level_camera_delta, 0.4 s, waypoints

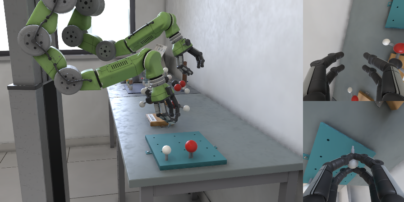R 81 372 1118, 35 94 -3, 67 -23 71, 0, tips 20 -4 144, 18 5 144, -18 3 144, -18 -7 145. L 200 207 1366, 53 84 -8, -80 47 -37, 47, tips 18 31 146, 18 -31 146, -18 -31 146, -18 31 146. Base. Camera 444, 0 26 97, 100 0 0

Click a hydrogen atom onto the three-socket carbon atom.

R484514546566497534500t499499503i500499502m500501503r500502502 L500500499500500500501t500501500i500500500m500499500r500500500 B500500500
